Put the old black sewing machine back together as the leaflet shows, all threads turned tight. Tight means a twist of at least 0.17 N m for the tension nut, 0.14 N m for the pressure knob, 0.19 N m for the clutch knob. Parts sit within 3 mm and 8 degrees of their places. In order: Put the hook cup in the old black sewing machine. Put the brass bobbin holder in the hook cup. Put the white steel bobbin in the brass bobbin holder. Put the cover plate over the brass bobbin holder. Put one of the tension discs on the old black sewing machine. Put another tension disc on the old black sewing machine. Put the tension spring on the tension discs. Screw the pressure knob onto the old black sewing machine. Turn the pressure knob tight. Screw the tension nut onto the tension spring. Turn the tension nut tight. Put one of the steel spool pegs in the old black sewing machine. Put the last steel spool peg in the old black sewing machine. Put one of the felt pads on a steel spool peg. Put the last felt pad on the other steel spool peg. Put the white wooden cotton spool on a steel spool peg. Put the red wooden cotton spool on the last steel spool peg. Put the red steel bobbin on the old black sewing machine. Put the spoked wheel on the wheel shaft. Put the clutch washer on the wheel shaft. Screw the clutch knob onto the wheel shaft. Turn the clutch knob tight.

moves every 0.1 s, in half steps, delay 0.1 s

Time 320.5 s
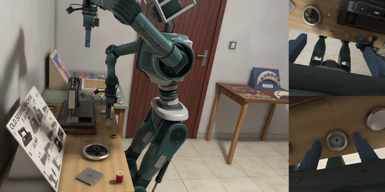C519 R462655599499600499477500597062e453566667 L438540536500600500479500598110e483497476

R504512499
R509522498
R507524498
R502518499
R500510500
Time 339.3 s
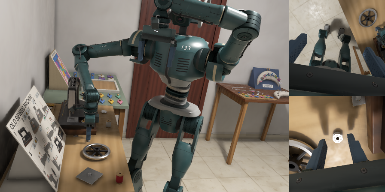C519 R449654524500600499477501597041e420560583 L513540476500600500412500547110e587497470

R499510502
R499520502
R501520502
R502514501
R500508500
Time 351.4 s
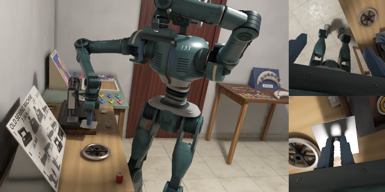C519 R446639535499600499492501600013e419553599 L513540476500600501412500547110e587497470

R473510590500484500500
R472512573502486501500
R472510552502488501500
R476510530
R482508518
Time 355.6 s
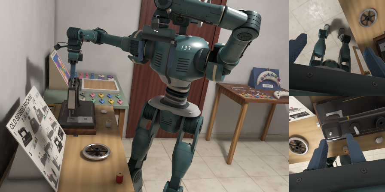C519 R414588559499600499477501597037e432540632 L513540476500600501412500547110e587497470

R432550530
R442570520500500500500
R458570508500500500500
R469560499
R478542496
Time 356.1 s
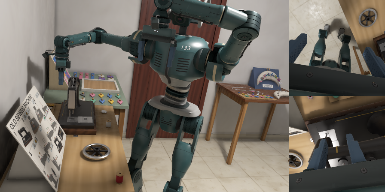C519 R398603565500600500477500597037e432539633 L513540476500600500412500547110e587497470

R489528497
R495514496
R498504499
hold
hold
B499499500
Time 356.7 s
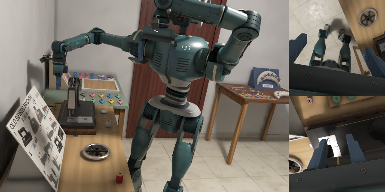C519 R396608564500600500477500597037e431539631 L513540476500600501412500547110e587497470

B495495500
B486488501
B476480501
B468474501
B465471501
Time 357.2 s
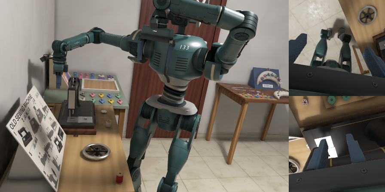C519 R394608571499600500477500597037e429539637 L511541482500600501412499547110e586497478

B466471502
B471474502
B478481501
B487489500
hold
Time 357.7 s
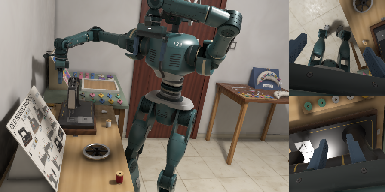C519 R389608592500600500477500597037e424539658 L507540504500600500412500547110e581497499

hold
hold
hold
hold
hold
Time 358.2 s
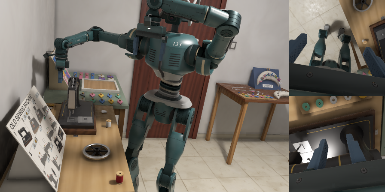C519 R389608593499600500477500597037e424539659 L507540505500600501412500547110e581497500

hold
R489518497
R473540494
R459564490
R450580487
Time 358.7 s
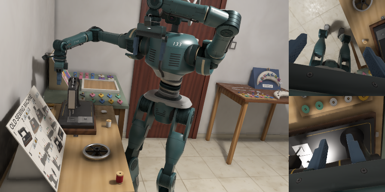C519 R386612592500600500477500597037e422540657 L507540505500600500412500547110e581497500

R445590488
R447594488
R459596492
R473596494
R489582497
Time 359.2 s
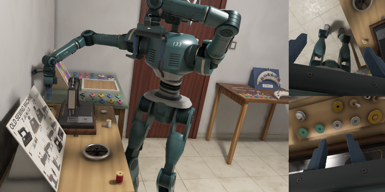C519 R374636589500600500477500597037e415546642 L506540505500600500412500547110e581497500

R502566501500500500500
R510542503
R510526503
R508514502
R506508502
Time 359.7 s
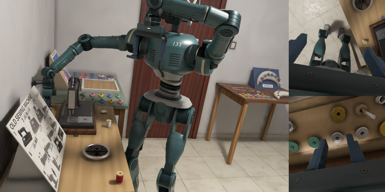C519 R374652589500600500477500597037e414551635 L506540505500600500412500547110e581497500

R502504501
hold
hold
hold
R498510499
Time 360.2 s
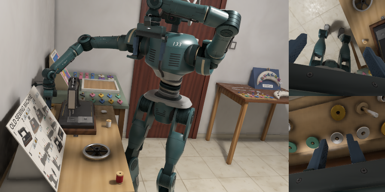C519 R374653590500600500477500597037e414552635 L506540505500600501412500547110e581497500

R498518499
R500518500
R500514500
R500508500
hold
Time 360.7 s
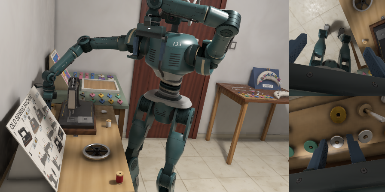C519 R374657590500600500476500597037e413554633 L506540505500600500412500547110e581497500

hold
R500500500498500499477
hold
hold
hold
hold
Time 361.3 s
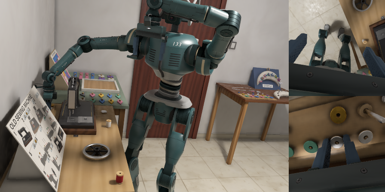C519 R374657590501600499476501597025e413554633 L506540505500600500412500547110e581497500

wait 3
R496482499
R495462494
R494442486
R497428476
R509416471
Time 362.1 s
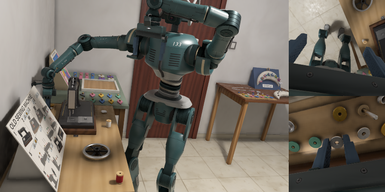C519 R373650588500600499476501597025e414551636 L506540505500600500412500547110e581497500

R524410470
R536410471
R546412472
R552416474
R554418475
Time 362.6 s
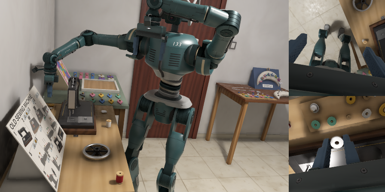C519 R380626580500600499477501597025e415545643 L506540505500600501412500547110e581497500

R556418475
R558420476
R560420474
R560422474
R561430477
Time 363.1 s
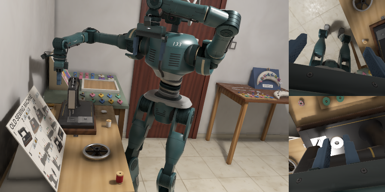C519 R395603573500600499477501597025e417542647 L506540505500600501412500547110e581497500

R563440479500500500500
R558462486
R550482492
R537496496
R523504499
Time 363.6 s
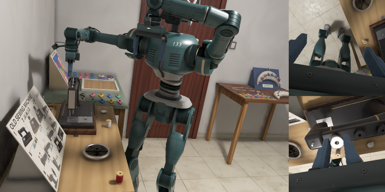C519 R411590569499600499477501597025e416541645 L506540505500600501412500547110e581497500

R513508500
R506506502
hold
hold
hold
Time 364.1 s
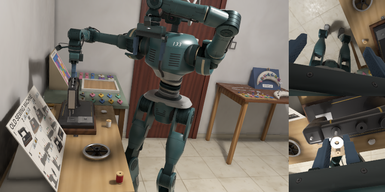C519 R414591569500600499477501597025e416541645 L506540505500600500412500547110e581497500

R501502498
R501506496
R499510496502500501500
R499512498
R501512498
R500510500
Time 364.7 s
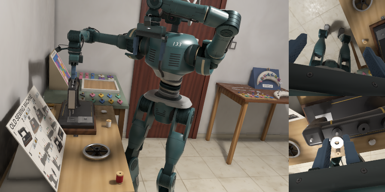C519 R414593569500600500477500597025e416541644 L506540505500600501412500547110e581497500

R500510500
R502514501
R502512501
R502512501
R502512501
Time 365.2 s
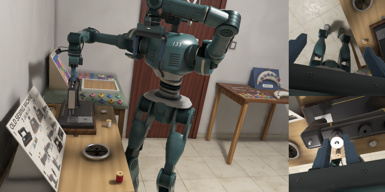C519 R414596569499600500477500597025e416542645 L506540505500600501412500547110e581497500

R502512499
R502512499
R502510499
R502510501
R502512501
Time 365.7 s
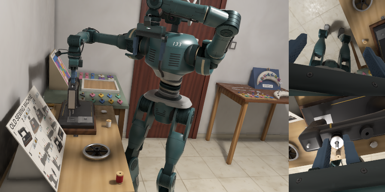C519 R414599569499600500477500597025e416542644 L506540505500600500412500547110e581497500

R502512499
R502512499
R502508499
R502504501
hold
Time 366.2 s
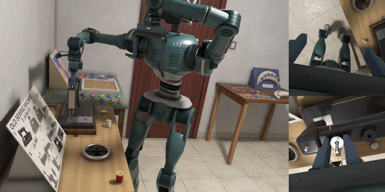C519 R414601569499600500477500597025e416542644 L506540505500600500412500547110e581497500

hold
hold
R500500500500500500510
R500498500500500500506
R498486499
R490474497500502500500
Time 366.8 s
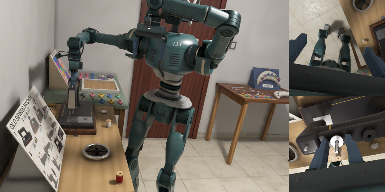C519 R414601569499600500477500597031e416542644 L506540505500600501412500547110e581497500

R471478498500510500500
R451494502500516500500
R433520515500524500500
R424542529500530500503
R430558539500530500500
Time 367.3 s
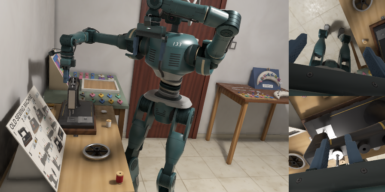C519 R402601570500600500491500600031e416542645 L506540505500600501412500547110e581497500

R439568544500530500500
R444572548500530500500
R446574548500528500503
R449578549500528500500
R454580549499528502500
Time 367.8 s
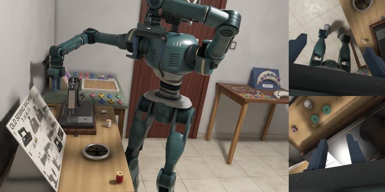C519 R386620583501600500519499598037e417542648 L506540505500600500412500547110e581497500

R456580549499526502500
R460580549500526500500
R465580548500526500500
R470574543500526500500
R477562535499522502500
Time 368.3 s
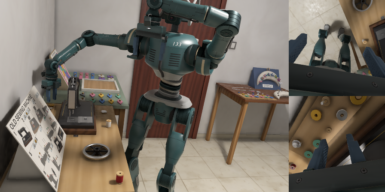C519 R376642596501600500543499590037e416545645 L506540505500600501412500547110e581497500

R481548528499518502500
R488532517
R495520511
R496512505500500500500
R497508503
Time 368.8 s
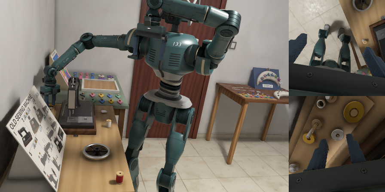C519 R372652602500600500552500585037e415550642 L506540505500600501412500547110e581497500

R500504500
hold
hold
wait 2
R499510504
R498520506
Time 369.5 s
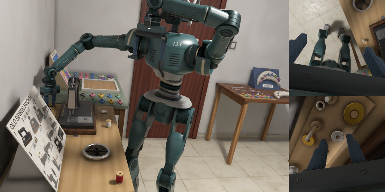C519 R372653602501600500552500585037e415550641 L506540505500600501412500547110e581497500

R499522504
R499514502
R499508502
R500502500
hold
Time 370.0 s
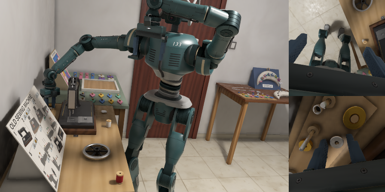C519 R372657603501600500552500585037e415552640 L506540505500600501412500547110e581497500

R501500498500500500477
R500500500
hold
hold
hold
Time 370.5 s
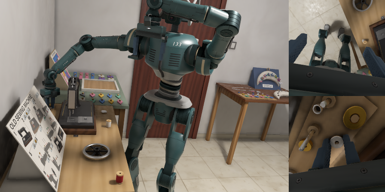C519 R372657603501600500552500585025e415552640 L506540505500600501412500547110e581497500

hold
R501480498500498500500
R504456493500492500500
R514434481500484500500
R524420470500476500500
R531414461500474500500
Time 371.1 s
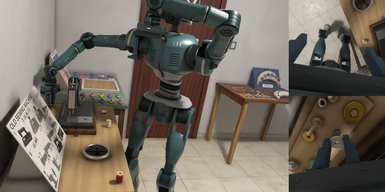C519 R373648601500600500547500589025e416548643 L506540505500600501412500547110e581497500

R536414459501474498500
R541416456501474498500
R543418455500474500500
R545418455500476500500
R549420454500476500500
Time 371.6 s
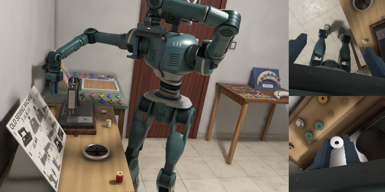C519 R383625589500600500524500597025e418541650 L506540505500600501412500547110e581497500

R549422454501476498500
R549422454501476498500
R551424455500474500500
R553424456500474500500
R556430459501474498500
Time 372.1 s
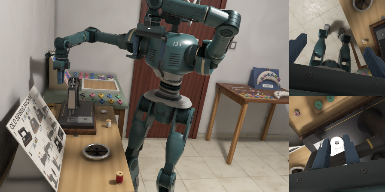C519 R396603577499600500500500600025e418541649 L506540505500600501412500547110e581497500

R557440463501474498500
R556460475500476500500
R550482488500482500500
R537496495500490500500
R523504499
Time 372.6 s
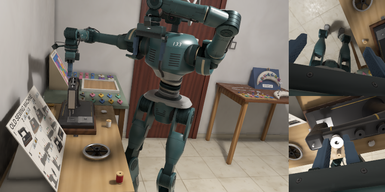C519 R411590569499600500479500598025e416542644 L506540505500600501412500547110e581497500

R513506500
R506506500
hold
hold
hold
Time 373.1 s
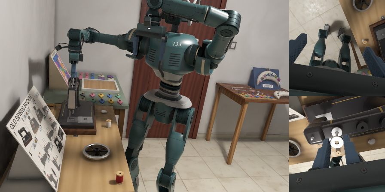C519 R414591569500600500477500597025e416542644 L506540505500600501412500547110e581497500

R500502500
R500506500
R500510500
R500510500
R501510498
R501510498
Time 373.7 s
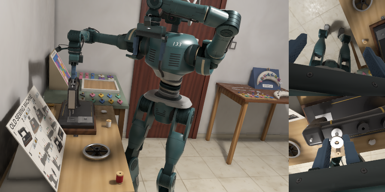C519 R414593569500600500477500597025e416542644 L506540505500600501412500547110e581497500

R500510500
R500512500501498498500
R500514500
R500510500500500500500
R500510500
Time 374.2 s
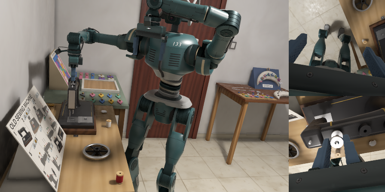C519 R414596568500600500477500597025e416542644 L506540505500600501412500547110e581497500

R500510500
R500510500
R500510500
R500510500
R500510500
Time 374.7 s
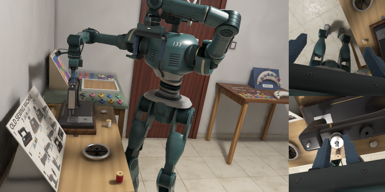C519 R414598569500600500477500597025e416542644 L506540505500600501412500547110e581497500

R500510500
R500510500
hold
R500502500
hold
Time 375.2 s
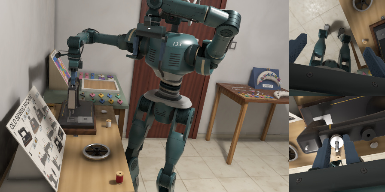C519 R414600569500600500477500597025e416543644 L506540505500600500412500547110e581497500

R500502500
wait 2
R500500500500500500510
R500498500500500500506
R496486499500502500500
R490474499498506499500
R475478499498514501500
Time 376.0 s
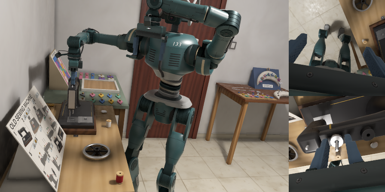C519 R414599569500600500477500597031e416543644 L506540505500600501412500547110e581497500

R460492500498526501500
R452506508497532503500
R449516518495536503500
R449522524495538503500
R451528529497538503500
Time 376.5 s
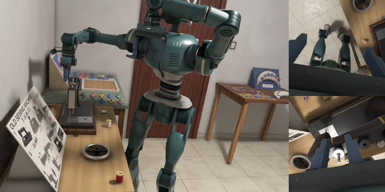C519 R404598570498600497501503600031e417542647 L506540505500600501412500547110e581497500

R455530532497536503500
R454532534495536503500
R456534535494536505500
R456536535494536505500
R457536537497536503500
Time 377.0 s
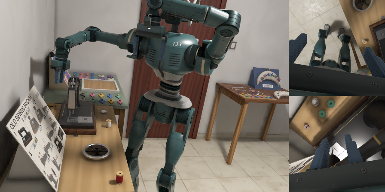C519 R391607579494600494535507593031e419539652 L506540505500600501412500547110e581497500

R457536537497538503500
R459534538495536503500
R459532538495536503500
R461530540495536503500
R461530540494536505500
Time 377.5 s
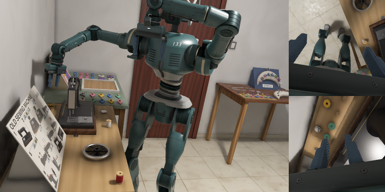C519 R380616589490599494564512576031e421537655 L506540505500600501412500547110e581497500

R459532540497538503500
R459532538497538503500
R462534536495536503500
R464538535495536503500
R463544533497536503500
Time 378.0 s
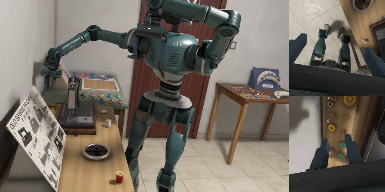C519 R369625599485599494586516548031e421537655 L506540505500600501412500547110e581497500

R465552527497536503500
R467564519496534505500
R469572513496530505500
R477568508498520501500
R484558504
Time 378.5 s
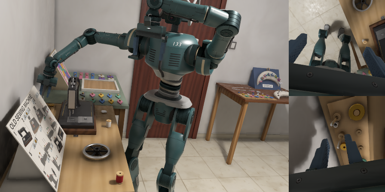C519 R360641606480598497596520518031e418544649 L506540505500600500412500547110e581497500

R491540503
R494524505
R498514506
R499508502
R500504500
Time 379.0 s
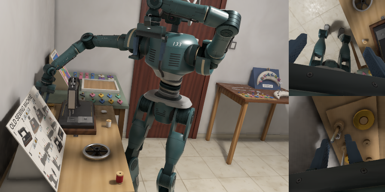C519 R357651607480598497597520514031e416550643 L506540505500600500412500547110e581497500

hold
hold
hold
R499514502
R501528504
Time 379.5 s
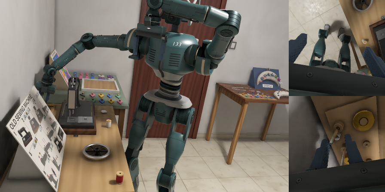C519 R357652607480598497597520515031e416550643 L506540505500600501412500547110e581497500

R501530502
R502522501
R500512500
hold
hold
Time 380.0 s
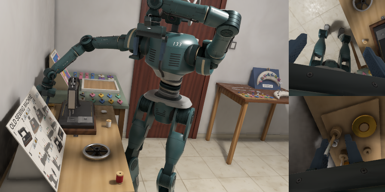C519 R357657608480598497597520514031e416553641 L507540505500600501412500547110e581497500

R500504500499500502469
hold
R499504502500500500500
hold
hold
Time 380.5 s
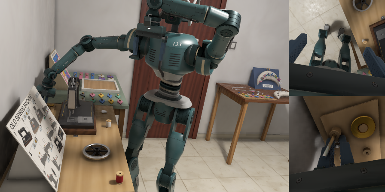C519 R357658608480598497597520514012e416553641 L506540505500600501412500547110e581497500

hold
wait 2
R500482500
R500462500
R500450500
R500448500
